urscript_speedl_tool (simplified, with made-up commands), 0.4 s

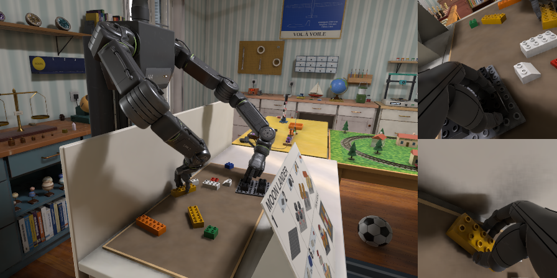R -81 454 913, 9 99 8, -63 0 77, 26, tips 12 20 104, 20 58 105, 5 58 105, -8 36 48, -18 35 43. L 174 447 1004, -29 96 7, 25 0 97, 26, tips 13 -19 104, 21 -57 105, 4 -57 105, -9 -35 47, -18 -35 43. Base. Camera 481, 1 27 96, 100 -3 0

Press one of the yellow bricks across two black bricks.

right: speedl(in_tool([0.000, 0.000, 0.000, 0.00, 0.00, 0.00]), a=5)
right: rq_move(221)
right: set_thumb([0.000, 0.000, 0.000])
right: set_index([0.000, 0.000, 0.000])
right: set_middle([0.000, 0.000, 0.000])
right: set_ring([0.000, 0.000, 0.000])
right: set_little([0.000, 0.000, 0.000])
left: speedl(in_tool([0.002, -0.007, -0.012, -0.01, 0.00, 0.04]), a=5)
left: rq_move(220)
left: set_thumb([0.000, 0.000, 0.000])
left: set_index([0.000, 0.000, 0.000])
left: set_middle([0.000, 0.000, 0.000])
left: set_ring([0.000, 0.000, 0.000])
left: set_little([0.000, 0.000, 0.000])
set_base([0.000, 0.000, 0.000])
